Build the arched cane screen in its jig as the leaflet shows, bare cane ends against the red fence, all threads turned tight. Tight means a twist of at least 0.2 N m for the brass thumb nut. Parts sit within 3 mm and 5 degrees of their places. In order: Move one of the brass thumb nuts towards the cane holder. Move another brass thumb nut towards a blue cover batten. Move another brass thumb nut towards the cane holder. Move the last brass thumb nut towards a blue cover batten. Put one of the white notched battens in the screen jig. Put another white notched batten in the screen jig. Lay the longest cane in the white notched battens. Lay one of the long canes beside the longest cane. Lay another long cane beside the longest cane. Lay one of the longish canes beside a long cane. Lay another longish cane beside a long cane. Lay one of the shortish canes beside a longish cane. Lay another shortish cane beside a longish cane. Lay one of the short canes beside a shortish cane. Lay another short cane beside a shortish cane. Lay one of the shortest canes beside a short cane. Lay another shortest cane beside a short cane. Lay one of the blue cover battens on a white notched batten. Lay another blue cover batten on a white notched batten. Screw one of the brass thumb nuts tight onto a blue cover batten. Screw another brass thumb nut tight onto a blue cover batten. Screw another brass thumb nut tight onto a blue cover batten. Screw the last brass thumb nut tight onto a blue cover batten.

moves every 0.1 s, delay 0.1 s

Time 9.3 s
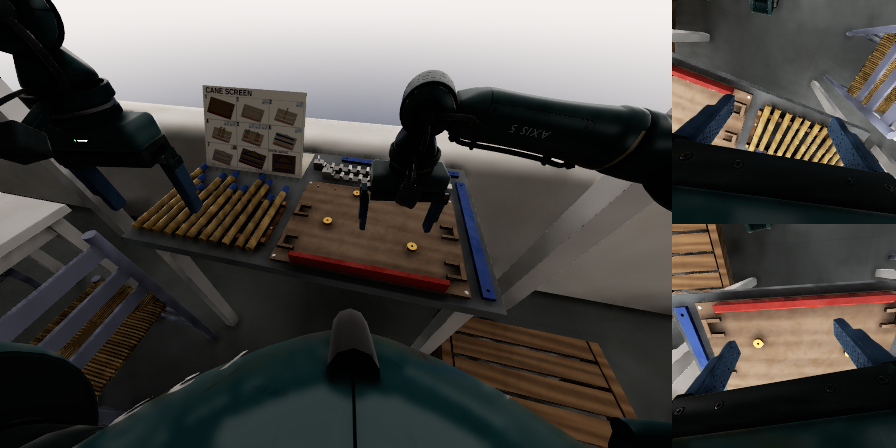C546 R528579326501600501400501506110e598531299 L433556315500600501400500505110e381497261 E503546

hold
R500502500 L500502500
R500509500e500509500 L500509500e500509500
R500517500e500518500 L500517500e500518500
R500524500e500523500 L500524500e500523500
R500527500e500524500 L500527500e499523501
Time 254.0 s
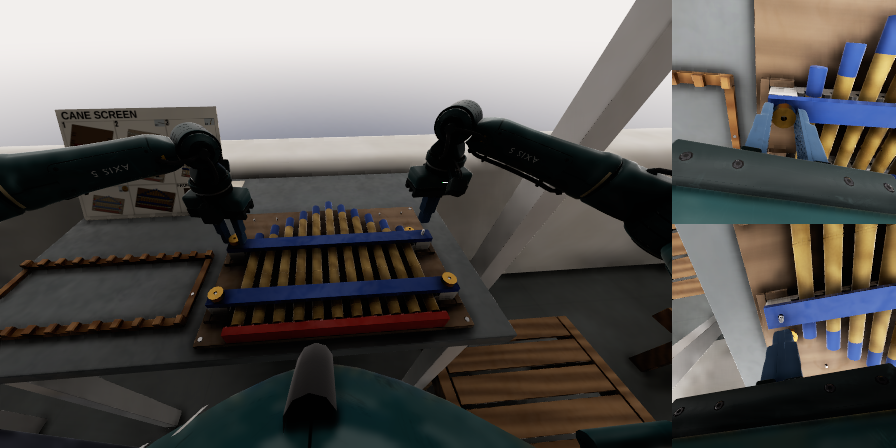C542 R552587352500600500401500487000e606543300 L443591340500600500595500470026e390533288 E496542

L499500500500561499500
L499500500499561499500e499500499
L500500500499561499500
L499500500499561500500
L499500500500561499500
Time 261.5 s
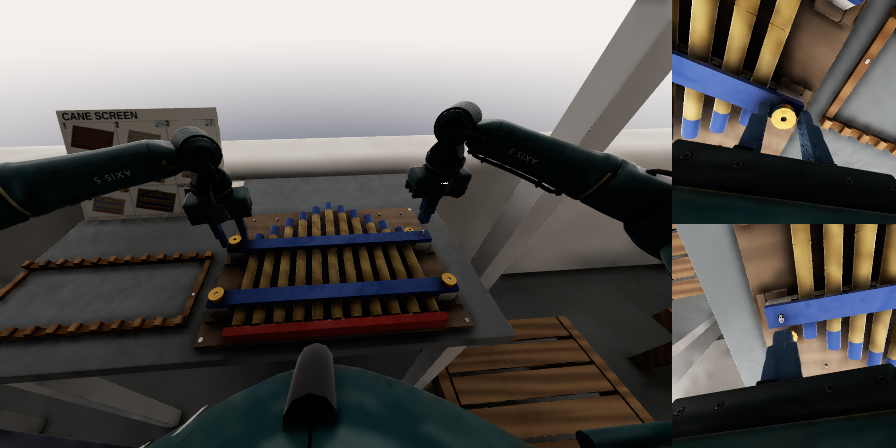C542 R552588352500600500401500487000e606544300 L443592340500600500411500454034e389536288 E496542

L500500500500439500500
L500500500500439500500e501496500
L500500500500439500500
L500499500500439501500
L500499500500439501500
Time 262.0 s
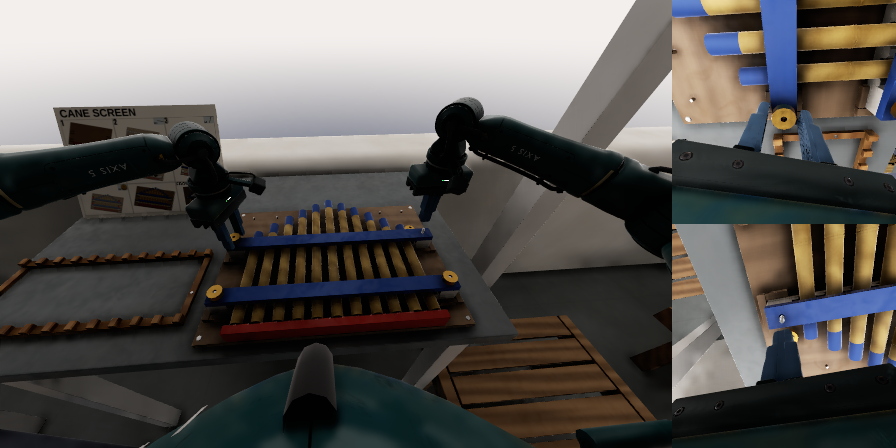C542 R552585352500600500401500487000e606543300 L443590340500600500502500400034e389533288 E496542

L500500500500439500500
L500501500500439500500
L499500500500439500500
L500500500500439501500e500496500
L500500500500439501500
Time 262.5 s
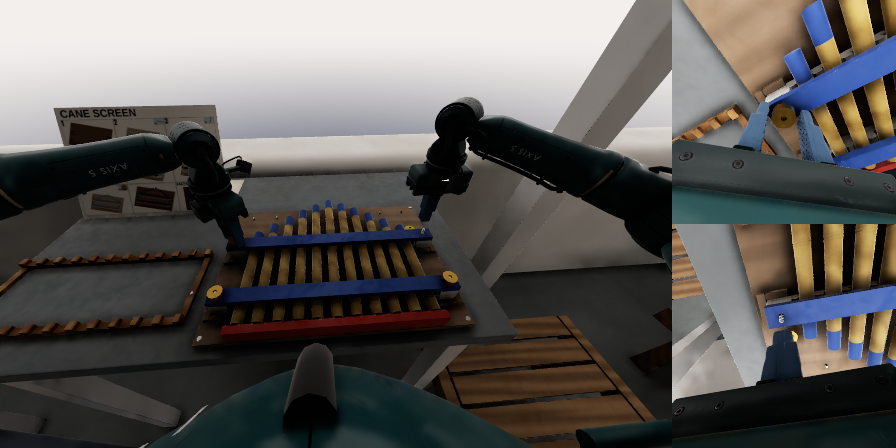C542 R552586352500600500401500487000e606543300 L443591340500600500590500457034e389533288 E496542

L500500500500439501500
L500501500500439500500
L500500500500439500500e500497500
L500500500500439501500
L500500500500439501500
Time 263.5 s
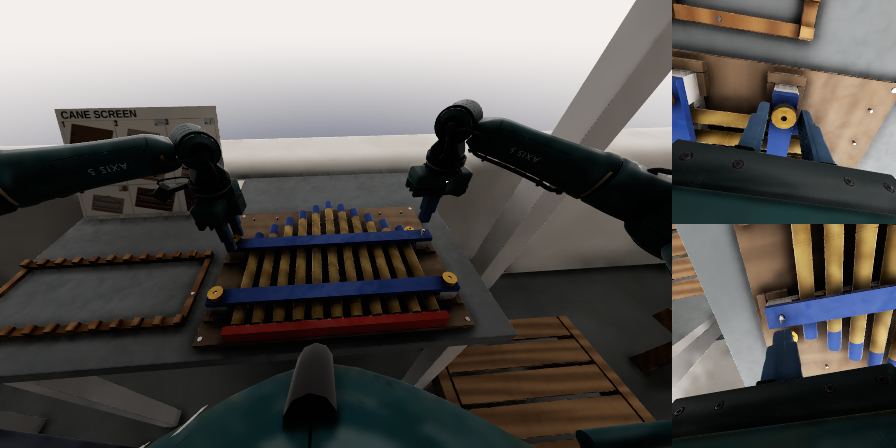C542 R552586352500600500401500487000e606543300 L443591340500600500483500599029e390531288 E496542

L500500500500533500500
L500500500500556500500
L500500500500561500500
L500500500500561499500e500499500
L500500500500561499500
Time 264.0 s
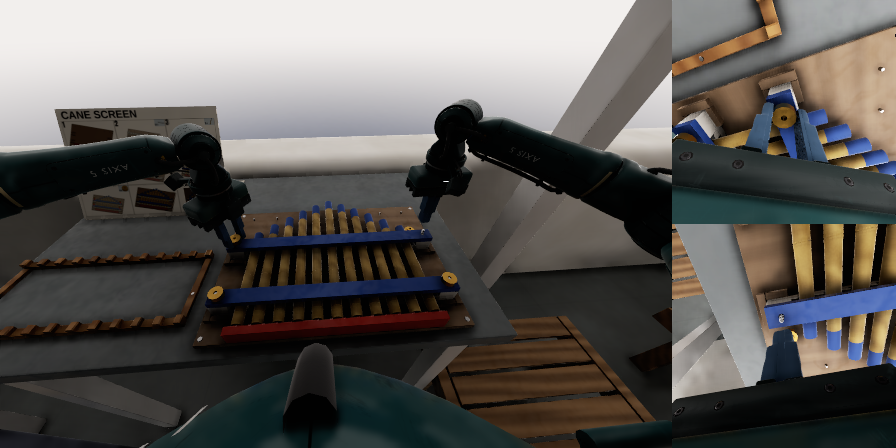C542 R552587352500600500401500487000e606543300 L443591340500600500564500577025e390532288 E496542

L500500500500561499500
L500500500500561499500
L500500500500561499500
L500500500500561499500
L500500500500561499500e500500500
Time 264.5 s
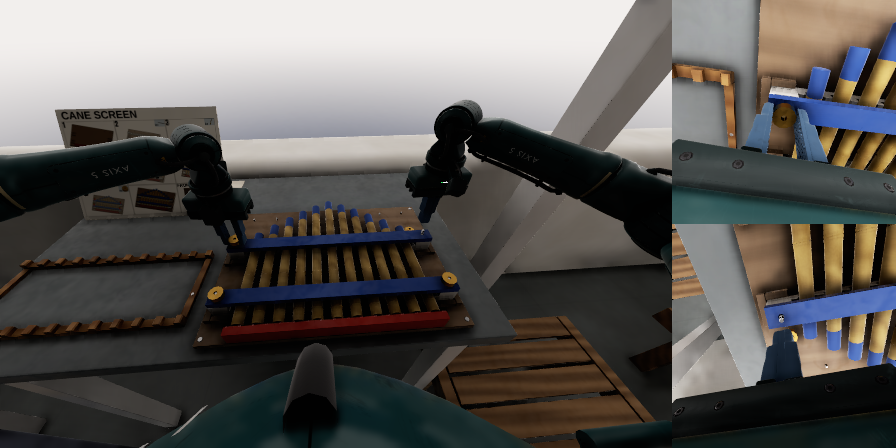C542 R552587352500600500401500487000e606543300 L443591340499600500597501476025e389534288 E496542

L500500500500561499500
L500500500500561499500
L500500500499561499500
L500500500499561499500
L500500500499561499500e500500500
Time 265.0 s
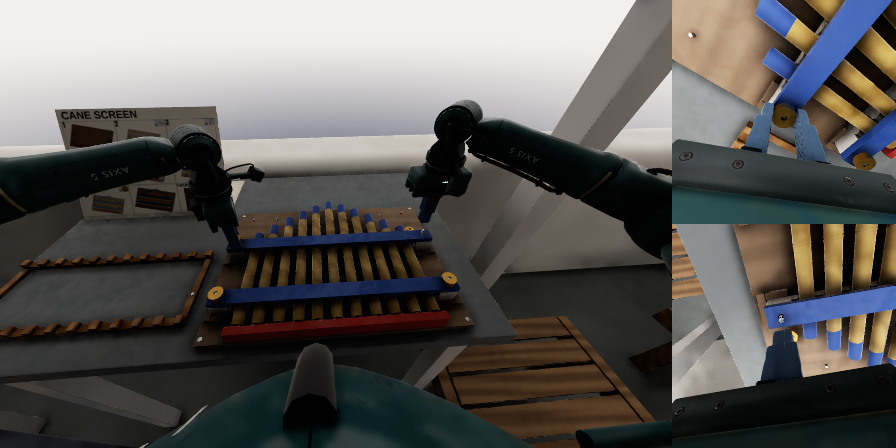C542 R552587352500600500401500487000e606543300 L443591340500600500522500402025e389535288 E496542

L500500500500560500500
L500500500500560500500
L500500500499561500500
L500499500499562500500
L500499500500561500500e501500501
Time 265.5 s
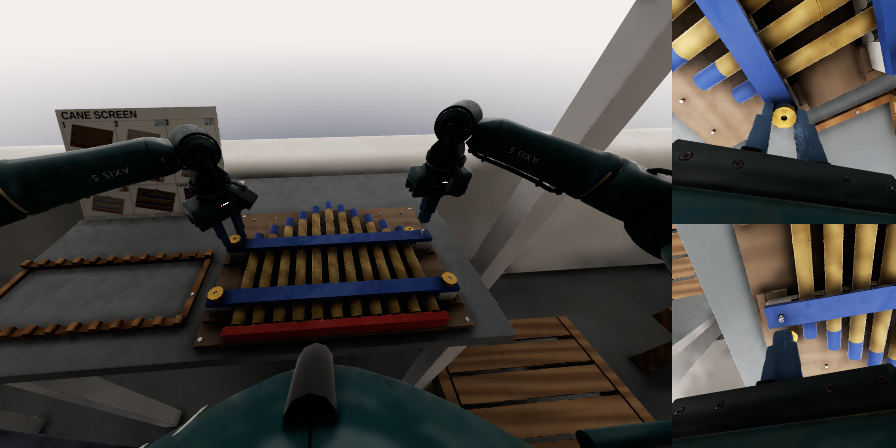C542 R552587352500600500401500487000e606543300 L443591340500600500423500437025e389536288 E496542

L500499500500561500500
L500499500500561500500
L500499500500557500500
L500499500500536500500
L500499500500514500500
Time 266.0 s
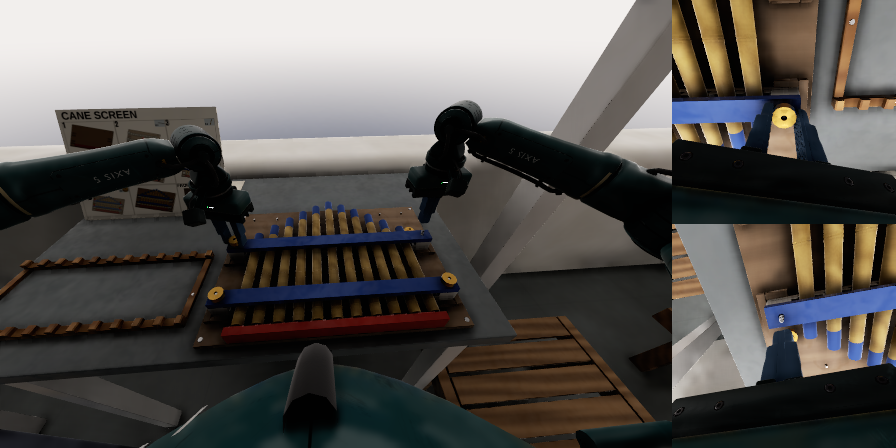C542 R552587352500600500401500487000e606543300 L443592340500600500404500528025e389536288 E496542

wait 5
L500498500
hold
hold
L500498499500476500510e500496500
L500498499500451500509
L500499500500440500500
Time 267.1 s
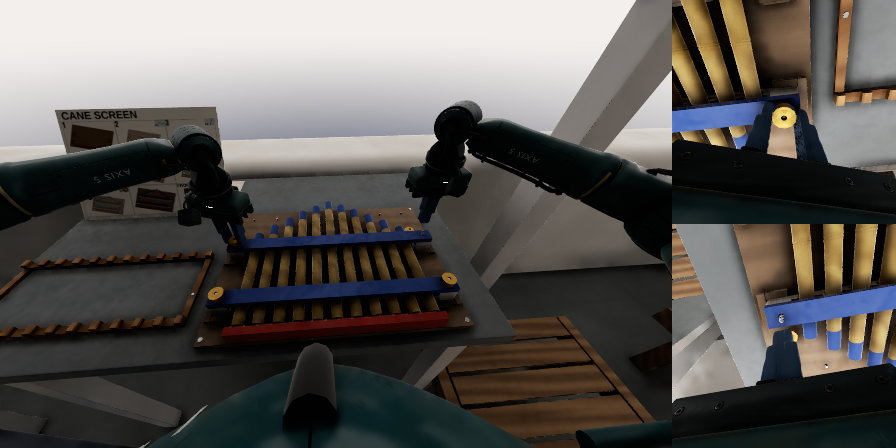C542 R552588352500600500401500487000e606543300 L443592340499600500400499507033e389536288 E496542

L500502500500439500500e501497500
L500501500500439500500
L500499500500439500500
L500499500500439500500
L500501500500439500500
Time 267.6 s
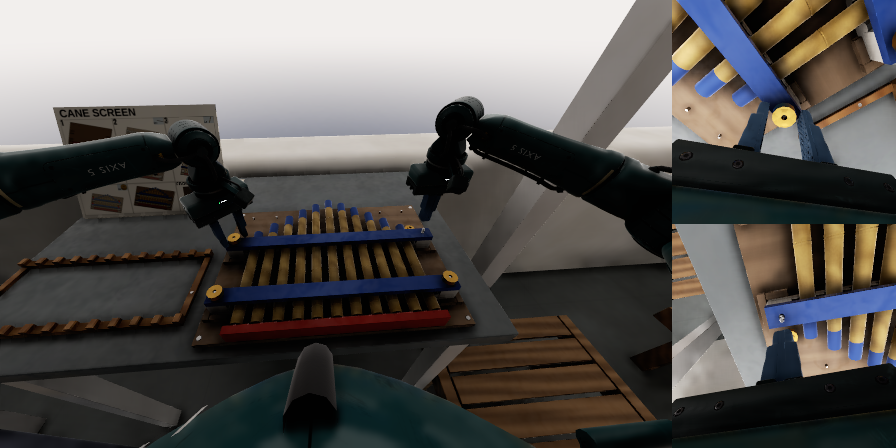C542 R552585352500600500401500487000e606543300 L443590340500600500449500414034e389533288 E496542

L500501500500439500500
L500500500500439500500
L500500500500439501500e500496500
L500500500500439501500
L500500500500439501500
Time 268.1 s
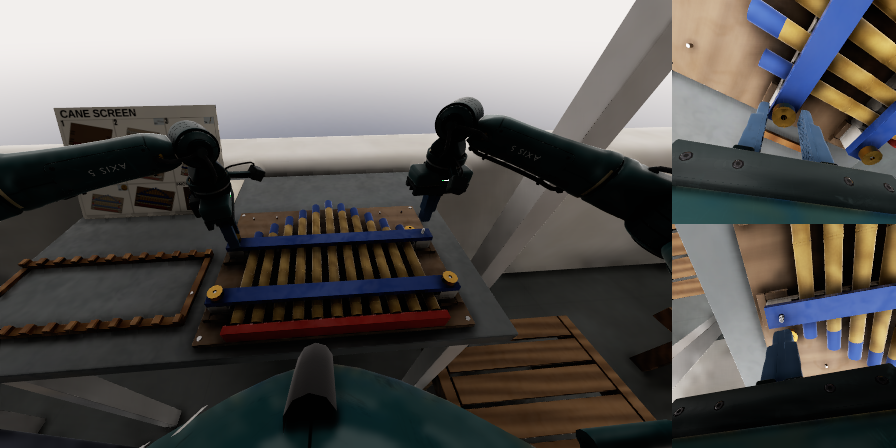C542 R552586352500600500401500487000e606543300 L443591340500600500554500416034e390533288 E496542

L500501499500440500500
L500500500500440500500
L500500500500439500500e500497500
L500500500500439501500
L500500500500439501500
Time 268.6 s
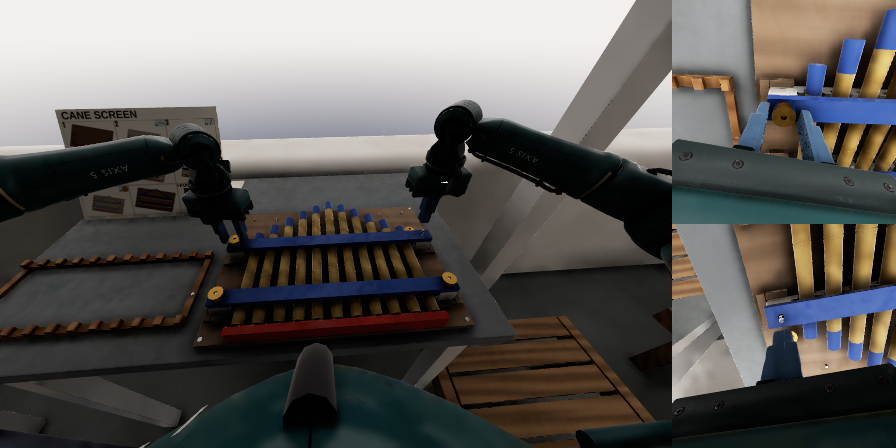C542 R552587352500600500401500487000e606543300 L443592340500600500599500511034e389534288 E496542

L500500500500439501500
L500500500500439500500e500495499
L500500500501439500500
L500499500500440501500
L500499500500440501500
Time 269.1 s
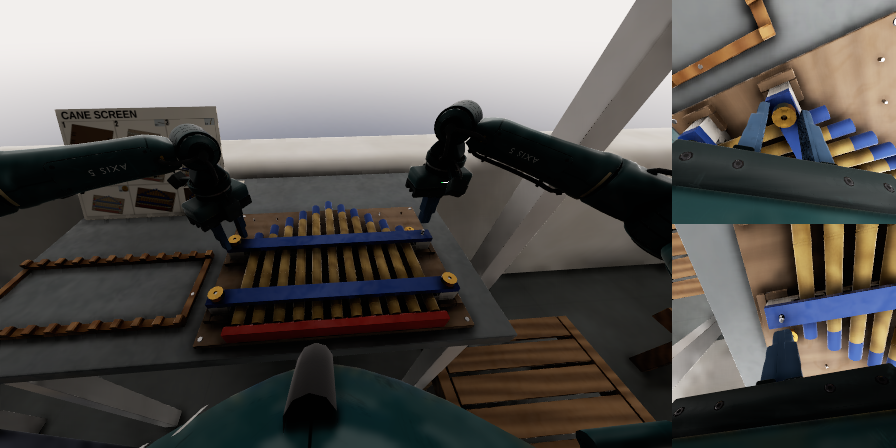C542 R552587352500600500401500487000e606543300 L443591340500600500535500594034e389531288 E496542

L500500500500447500466
L500501500500488500500
L500500500500533500500
L500500500500557500500
L500500500499561499500e500500500
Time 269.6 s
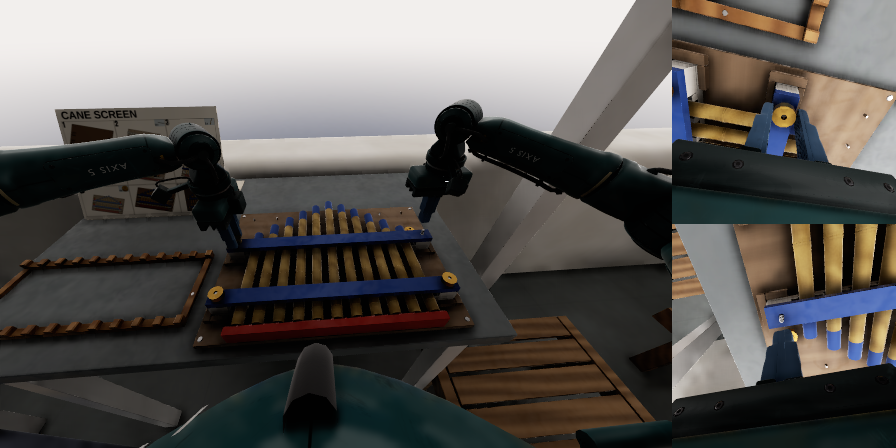C542 R552587352500600500401500487000e606543300 L443591340500600500515500599026e389532288 E496542

L500500500499561499500
L500500500500561500500
L500500500500561500500
L500500500500561500500
L500500500500561499500e500500500
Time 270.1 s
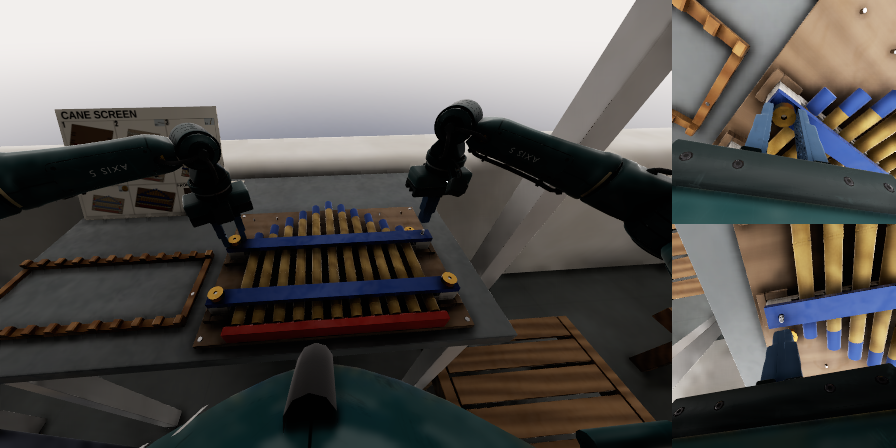C542 R552587352500600500401500487000e606543300 L443591340500600500595500531026e389533288 E496542

L500500500500561499500
L500500500500561499500
L500500500500561499500
L500500500500561499500
L500500500499561499500e500499500
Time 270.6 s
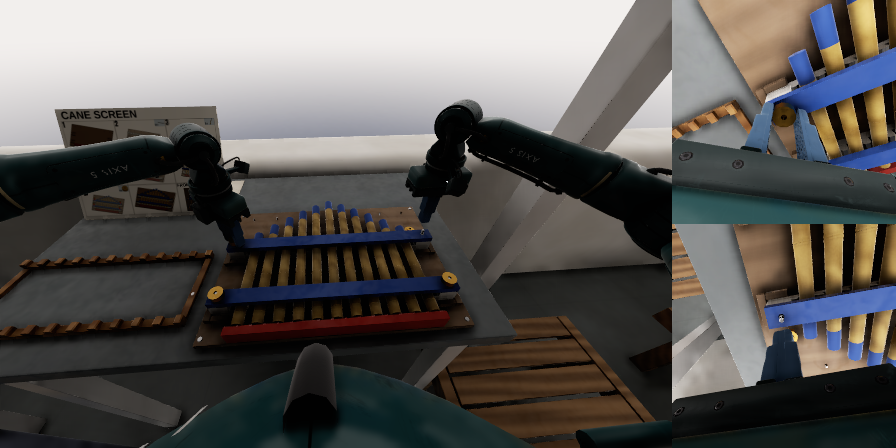C542 R552587352500600500401500487000e606543300 L443591340499600500570501428026e389534288 E496542

L500500500499561499500
L500500500499561499500
L500500499500561499500
L500500499500561500500
L500500500499561500500
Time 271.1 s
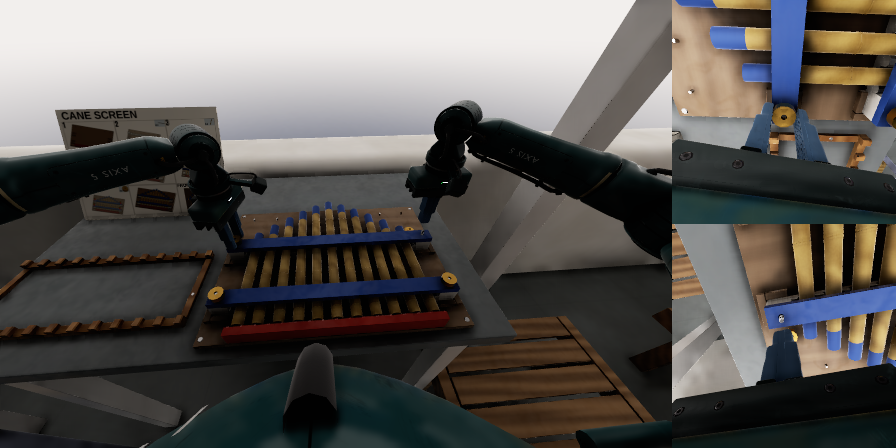C542 R552587352500600500401500487000e606543300 L443591340500600501467501406026e389535288 E496542

L500500500499561500500e501500501
L500500500500560500500
L500500500500561500500
L500499500500561500500
L500499500500557500500
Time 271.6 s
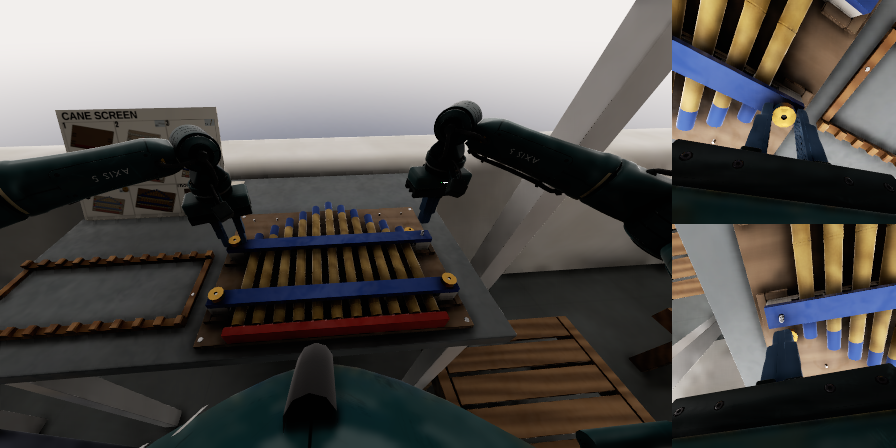C542 R552587352500600500401500487000e606543300 L443592340500600500401500488026e389536288 E496542

L500499500500536500500e500498500
L500499500500514500500
hold
hold
L500499500500475500510
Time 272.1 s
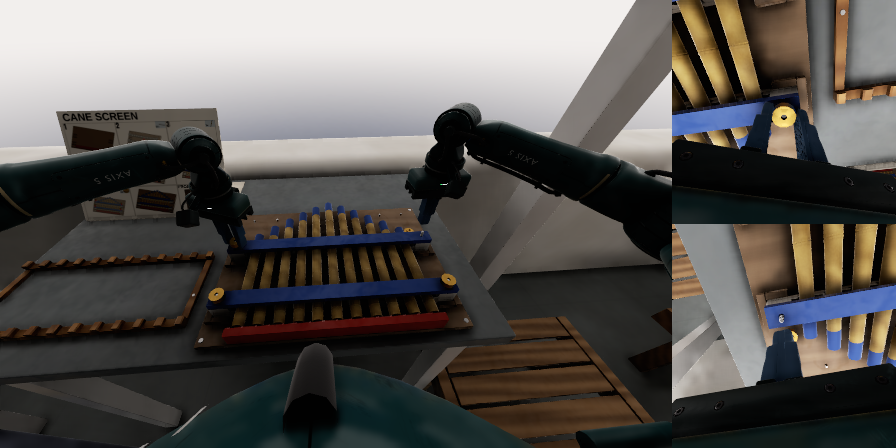C542 R552588352500600500401500487000e606544300 L443592340500600500405500531026e389537288 E496542

L500499500500450500508
L500500500500440500500
L500501500500439500500
L500501500500439500500e500498500
L500500500500439500500
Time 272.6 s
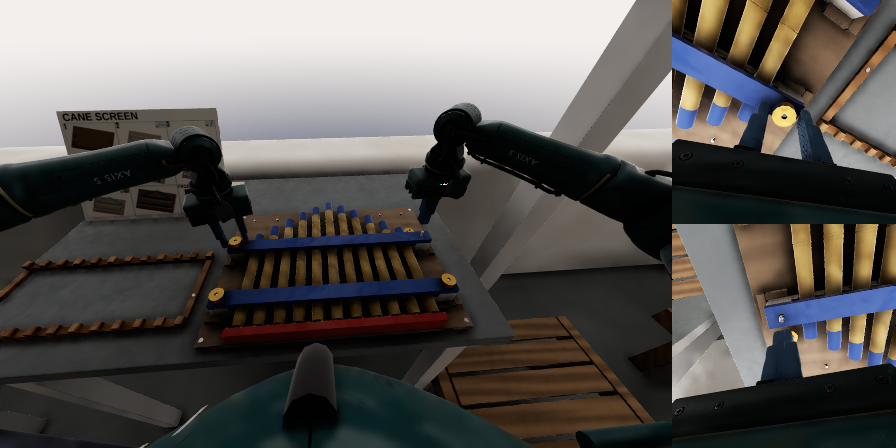C542 R552588352500600500401500487000e606543300 L443592340500600500417500445034e389537288 E496542

L500500500500439500500
L500500500500440500500
L500500500500439500500e500498500
L500500500500439501500
L500500500500439501500
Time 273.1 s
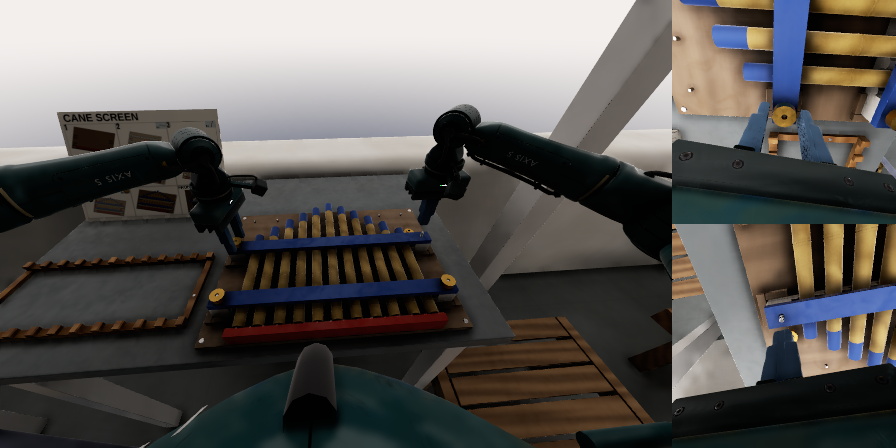C542 R552589352500600500401500487000e606544300 L443593340500600500513500401034e389537288 E496542

L500500500500439500500
L500500500500439500500e500497499
L500500500500439500500
L500499500500439501500
L500499500500439501500
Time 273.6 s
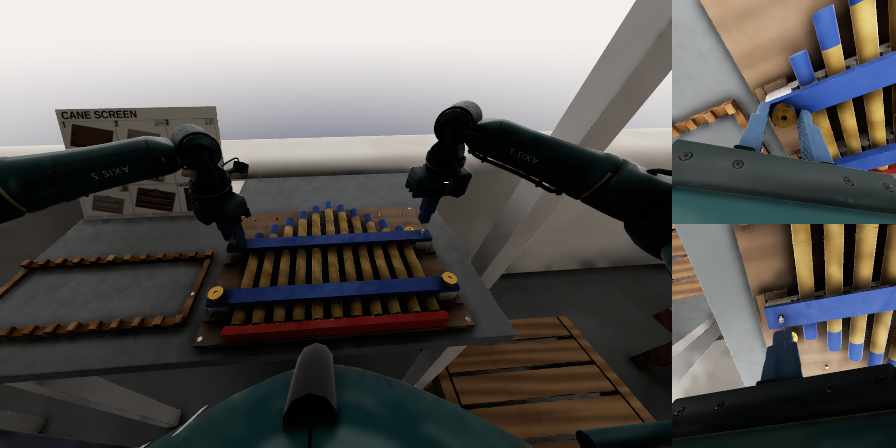C542 R552586352500600500401500487000e606543300 L443590340500600500594500467034e389534288 E496542

L500501499500439500500
L500501500500439500500
L500500500500439501500e500495500
L500500500500439501500
L500500500500439500500
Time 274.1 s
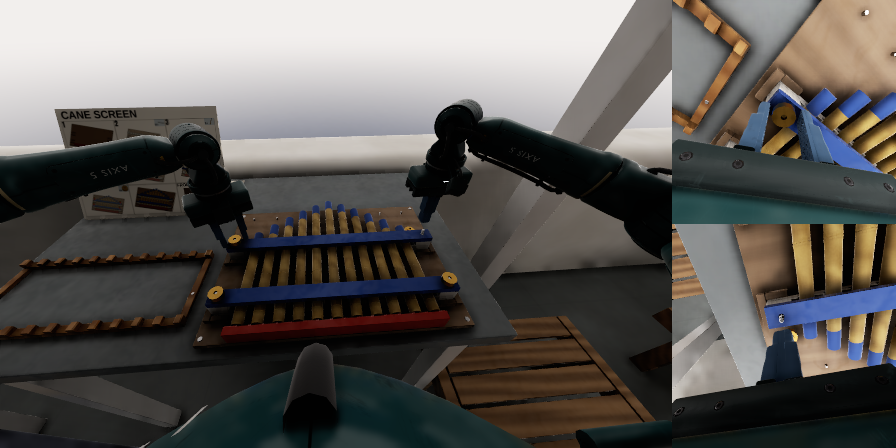C542 R552587352500600500401500487000e606543300 L443592340500600500571500570034e389534288 E496542

L500501500500439500500
L500499500500440501500
L500499500500447501466
L500500500500488500500
L500500500500533499500e500499500
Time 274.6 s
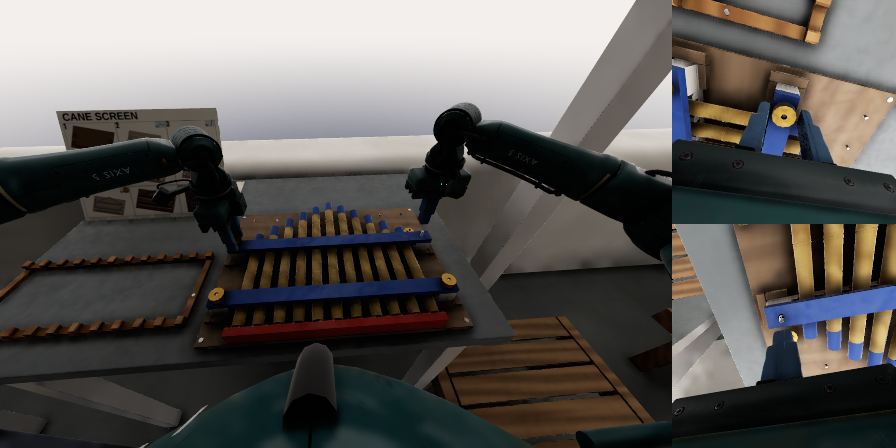C542 R552588352500600500401500487000e606544300 L443592340500600500480500598027e389534288 E496542

L500500500500556499500
L500500500500561500500
L500500500500561500500
L500500500500561500500
L500500500500561499500e500500500
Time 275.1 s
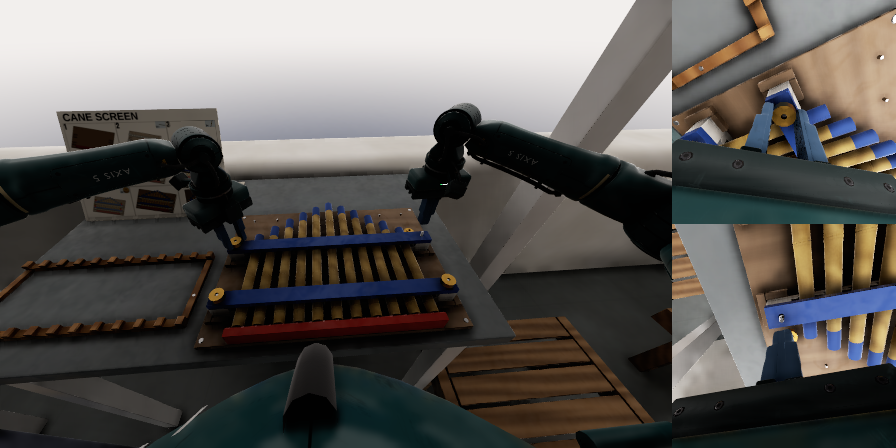C542 R552588352500600500401500487000e606544300 L443592340500600500572500569026e389535288 E496542

L500500500500561499500
L500500500500561499500
L500500500500561499500
L500500500500561499500
L500500500500561499500e500500500
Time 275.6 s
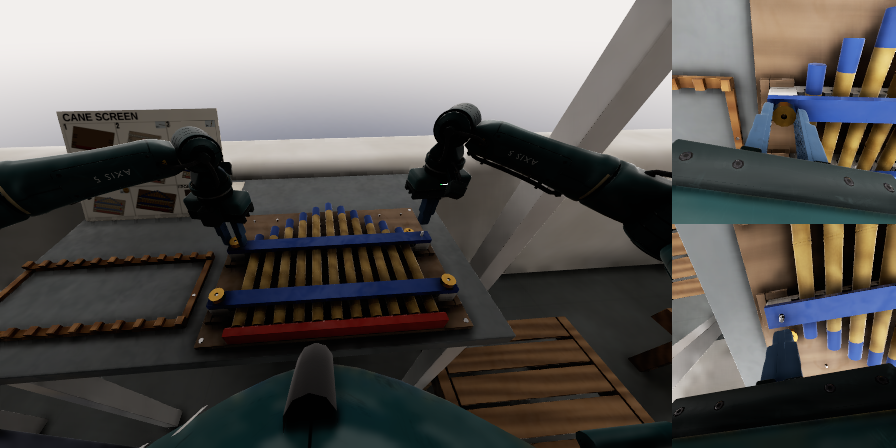C542 R552588352500600500401500487000e606544300 L443592340499600500594501465026e389536288 E496542

L500500500500561499500
L500500500499561499500
L500500500499561499500
L500500500499561499500
L500500500500561499500e500499500
